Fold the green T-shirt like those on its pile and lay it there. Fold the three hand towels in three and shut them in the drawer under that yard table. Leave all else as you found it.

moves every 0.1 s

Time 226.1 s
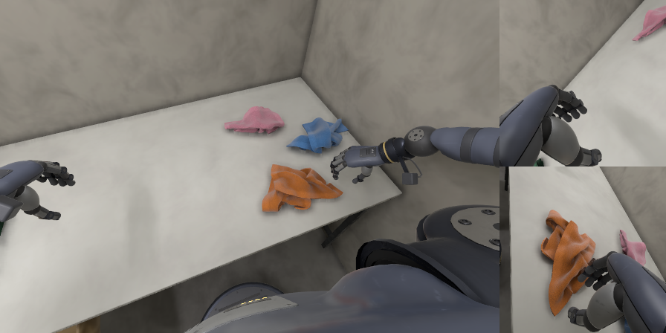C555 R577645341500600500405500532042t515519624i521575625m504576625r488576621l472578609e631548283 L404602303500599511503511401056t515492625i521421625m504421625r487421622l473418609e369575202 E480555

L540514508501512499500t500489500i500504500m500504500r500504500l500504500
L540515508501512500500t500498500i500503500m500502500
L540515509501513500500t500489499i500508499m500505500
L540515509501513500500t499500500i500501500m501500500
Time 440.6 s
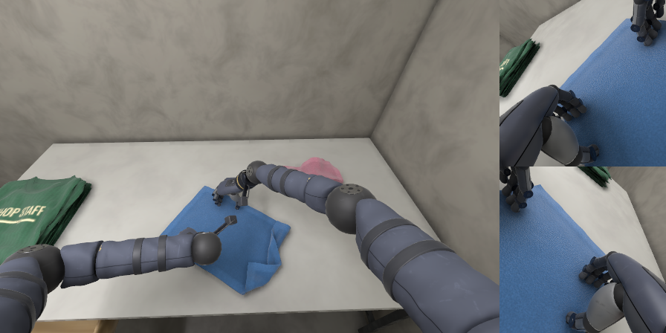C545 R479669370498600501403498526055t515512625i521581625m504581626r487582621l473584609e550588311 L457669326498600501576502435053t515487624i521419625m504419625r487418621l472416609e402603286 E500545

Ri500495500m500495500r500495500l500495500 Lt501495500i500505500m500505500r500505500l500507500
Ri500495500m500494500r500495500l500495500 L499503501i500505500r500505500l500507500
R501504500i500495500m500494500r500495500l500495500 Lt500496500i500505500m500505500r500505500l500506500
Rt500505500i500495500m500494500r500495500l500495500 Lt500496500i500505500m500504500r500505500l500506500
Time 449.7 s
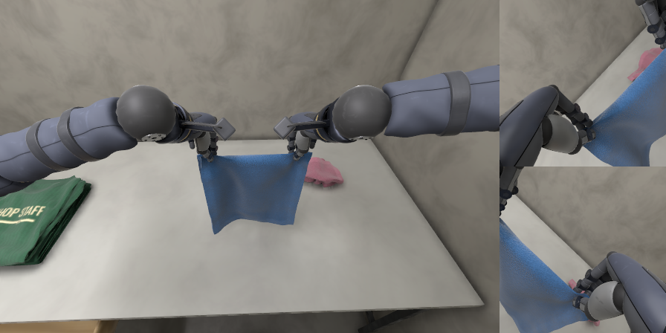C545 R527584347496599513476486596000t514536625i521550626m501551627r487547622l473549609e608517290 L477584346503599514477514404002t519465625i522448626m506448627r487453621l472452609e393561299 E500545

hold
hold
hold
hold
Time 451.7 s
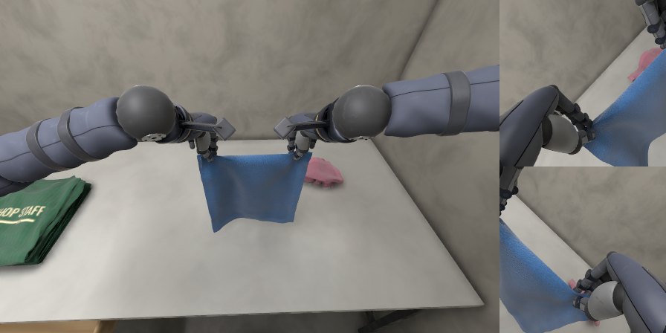C545 R527584347496599513476486596000t514536625i521550626m501551627r487547622l473549609e608517290 L477584346503599514477514404002t519465625i522448626m506448627r487453621l472452609e393561299 E500545

B501500506
B501500513
B502500520
B503500527
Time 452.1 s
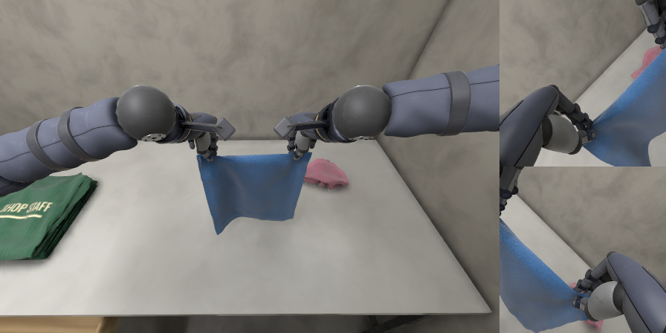C545 R527584347496599513476486596000t514536625i521550626m501551627r487547622l473549609e608517290 L477584346503599514477514404002t519465625i522448626m506448627r487453621l472452609e393561299 E500545

B503500533
R499501500 B504500539
R499500500500499499500 L498500501 B505500544
R499500500 L498500501500499500500 B505500550
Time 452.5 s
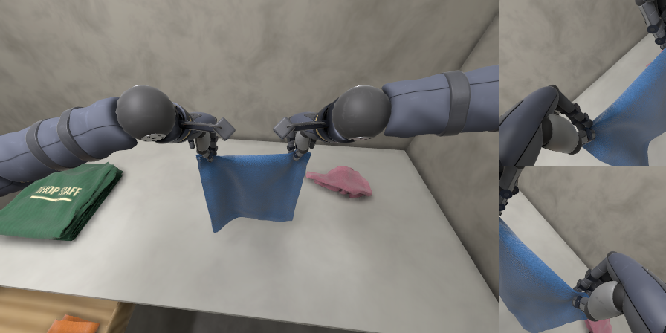C545 R527584347496599514475486596000t514536625i521551626m501551627r487547622l473549609e608517290 L477584346503599514476514404002t518465625i522448626m506448627r487453621l472452609e393561299 E500545

B505500555
Lm499512494 B506500560
B507500565
B507500569
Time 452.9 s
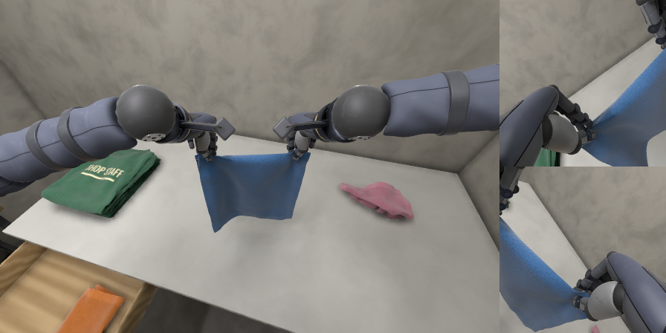C545 R526584347496599514475486596000t515536625i521551626m501550627r487547622l473549609e608517290 L477584346503599514477514404002t518465625i522448626m505448627r487453621l472452609e393561299 E500545

R499501500 L498501501 B507501572
B508501575
B508501578
Rm504488494 B508501580
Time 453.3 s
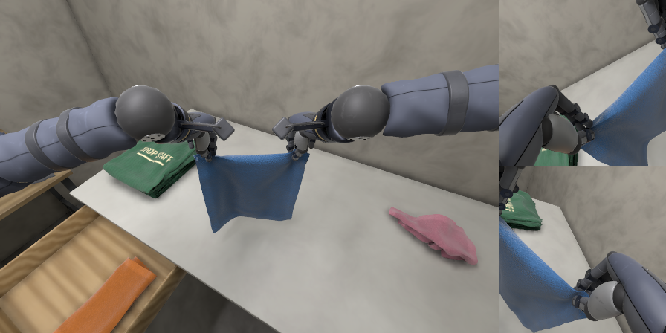C545 R526584347496599513475486596000t515536625i521551626m501550627r487547622l473549609e608517290 L477584346503599514477514404002t517465625i522448626m505448627r487453621l472452609e393561298 E500545

R500500500 B508501581
B509501582
B509501583
B508501583
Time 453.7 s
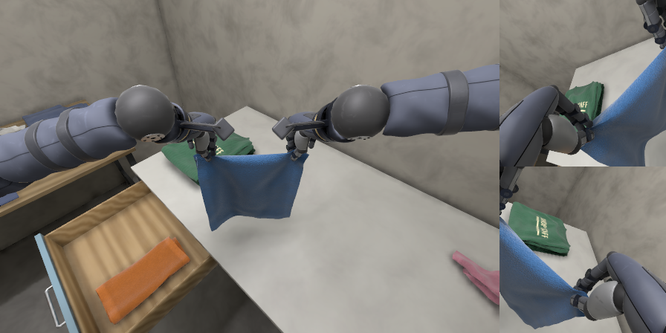C545 R526584347497599513475486596001t519536625i522552626m508551627r487547622l473549609e608517290 L477584346503599514477514404002t516465625i522448626m505448627r487453621l472452609e393561299 E500545

B508501582
B508501581
B508501579
B508501577
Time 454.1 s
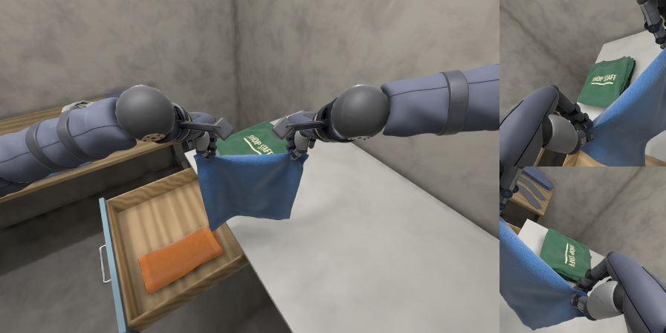C545 R526584347497599513475486596001t519536625i522553626m508551627r487547622l473549609e608517290 L477584346503599514477514404002t515465625i522448626m505448627r487453621l472452609e393561299 E500545

B508501574
B507501570
B507501567
B506501563
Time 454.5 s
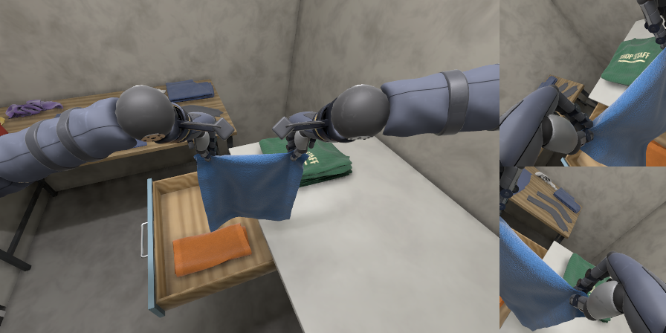C545 R526584347497599513475486596001t520536625i522553626m508550627r487547622l473549609e608517290 L477584346503599514477514404001t515465625i522448626m505448627r487453621l472452609e393561298 E500545

B506501558
Ri497478490 B505501553
B505501549
L501500500 B504501543
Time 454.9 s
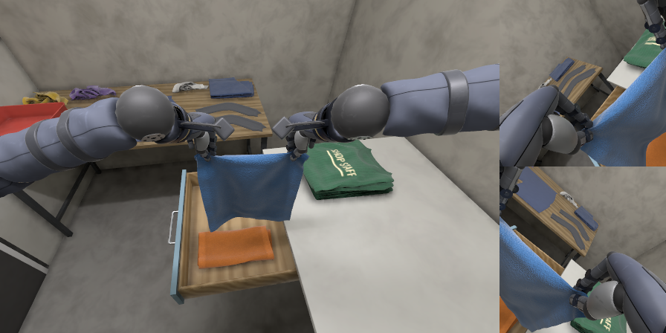C545 R526584347497599513475486596000t520536625i522552626m508550627r487547622l473549609e608517290 L477584346503599514477514404001t514465625i522449626m505448627r487453621l472452609e393561298 E500545

B504500537
R501500499 L501499499 B503500530
B502500525
R502500500 B501500518
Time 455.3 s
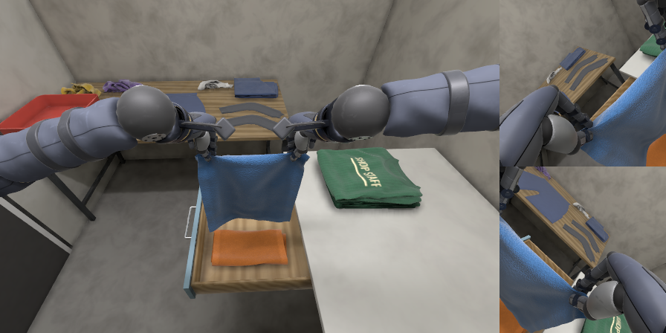C545 R527584347497599513475486596000t521536625i522552626m508550627r487547622l473549609e608517290 L477584346503599514477514404001t514465625i522449626m505447627r487452621l472452609e393561299 E500545

L501500500 B501500512
L501500500
hold
hold
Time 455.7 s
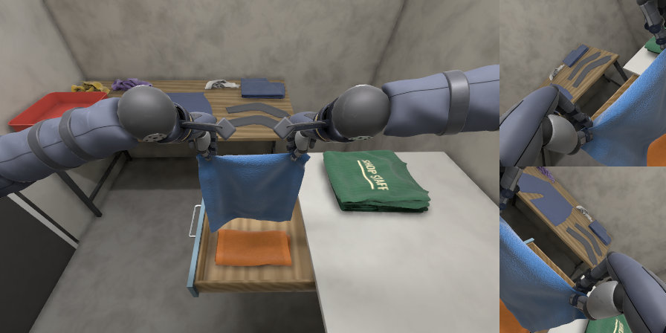C545 R527584347497599513475486596000t521536625i522552626m508550627r487547622l473549609e608517290 L477584346503599514477514404001t514465625i522449626m505447627r487452621l472452609e393561299 E500545

R501500499
hold
hold
hold
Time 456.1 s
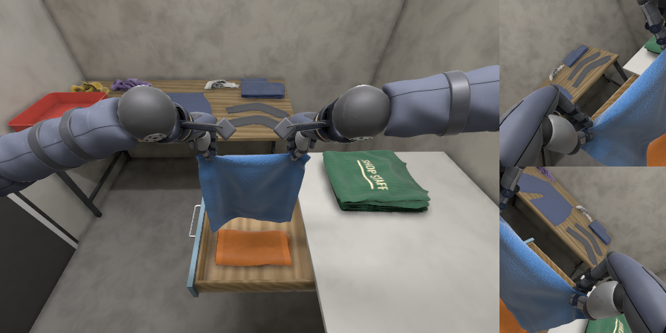C545 R527584347497599513475486596000t521536625i522552626m508550627r487547622l473549609e608517290 L477584346503599514477514404001t514465625i522449626m505447627r487452621l472452609e393561299 E500545

L500500500
hold
hold
hold
R500502503 L500503503
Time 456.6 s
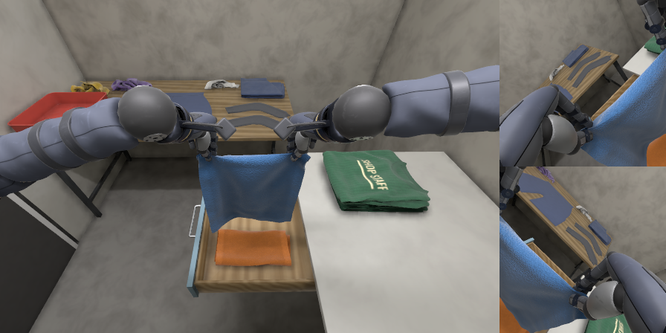C545 R527584347497599513475486596000t521536625i522552626m508550627r487547622l473549609e608517290 L477584346503599514477514404001t514465625i522449626m505447627r487452621l472452609e393561299 E500545

R500506506 L500506506
R501509509 L501509509
R501511512 L501511512
R501514513 L501514513
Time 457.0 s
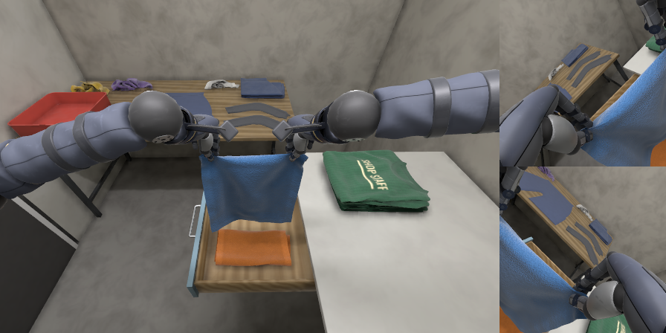C545 R527589351497599513475486596000t521536625i522552626m508550627r487547622l473549609e607519292 L478588351503599514477514404001t514465625i521449626m505447627r487452621l472452609e394563299 E500545

R501516514 L501516514
R501517514 L501517514
R501517514 L501517513
R501517513e495508508 L502518512
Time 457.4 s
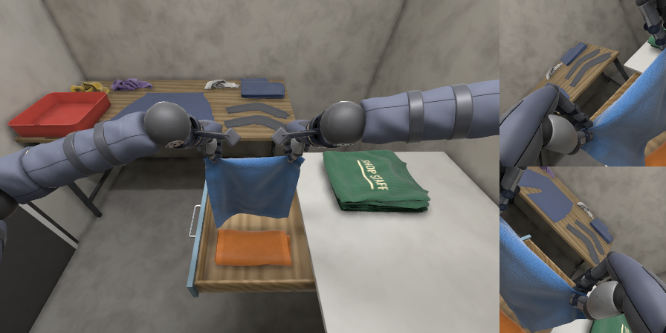C545 R527596358497599513475486596000t521536625i522552626m508550627r487547622l473549609e606524296 L478596357503599513477514404001t514465625i521449626m505447627r487452621l472452609e396567300 E500545

R501518511e494508508 L502519512
R501519510e497510507 L501519510
R501519510500499500500e497512507 L501519509
R501519509e497512507 L501520508
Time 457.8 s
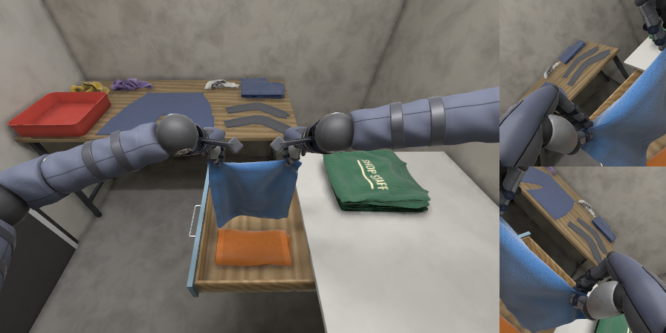C545 R528605363497599513474487596000t521536625i522552626m508550627r487547622l473549609e603528300 L479605361503599514477514404001t514465625i521449626m505447627r487452621l472452609e397571300 E500545

R501520507e497513507 L501521508
R501521505e498513506 L501521507
R501521505e498514506 L501521504
R501521504e497514506 L501521503
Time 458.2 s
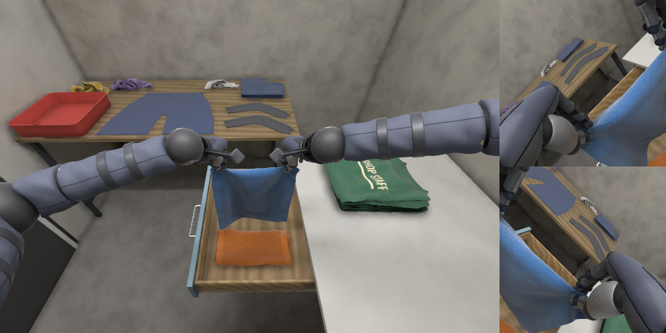C545 R528614365497599513474487596000t521536625i522552626m508550627r487547622l473549609e602534303 L479614364503599514477514404001t514465625i521449626m505447627r487452621l472452609e398576300 E500545

R501521503e498514505 L501521503
R501522502e497514505 L501521503
R501522502 L500522502
R501522501 L500522500
